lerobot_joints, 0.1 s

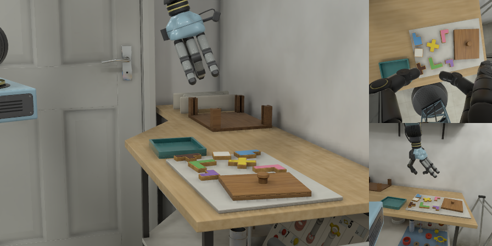R joints 36 13 12 124 164 -27 -71, 581 -270 256, 25 -20 -95, -52 -85 4, 42, tips 0 -36 165, 30 120 162, 0 30 159, -30 120 162. Torso joints 503. Camera -336 -1555 438, 55 81 -19, 83 -56 -1
{"j1.pos": 36.0, "j2.pos": 12.7, "j3.pos": 11.8, "j4.pos": 123.7, "j5.pos": 164.5, "j6.pos": -26.5, "j7.pos": -71.1, "grip.pos": 28, "thumb_x.pos": 0.0, "thumb_y.pos": -36.3, "thumb_z.pos": 164.7, "index_x.pos": 30.3, "index_y.pos": 119.5, "index_z.pos": 161.5, "middle_x.pos": 0.0, "middle_y.pos": 29.5, "middle_z.pos": 159.3, "ring_x.pos": -30.3, "ring_y.pos": 119.5, "ring_z.pos": 161.5, "t1.pos": 503.2}

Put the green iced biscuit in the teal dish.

{"j1.pos": 42.9, "j2.pos": 14.0, "j3.pos": 21.1, "j4.pos": 123.5, "j5.pos": 165.0, "j6.pos": -25.9, "j7.pos": -72.4, "grip.pos": 32, "thumb_x.pos": 0.0, "thumb_y.pos": -36.9, "thumb_z.pos": 158.4, "index_x.pos": 30.3, "index_y.pos": 124.5, "index_z.pos": 157.5, "middle_x.pos": 0.0, "middle_y.pos": 35.6, "middle_z.pos": 160.7, "ring_x.pos": -30.3, "ring_y.pos": 124.5, "ring_z.pos": 157.5, "t1.pos": 503.2}
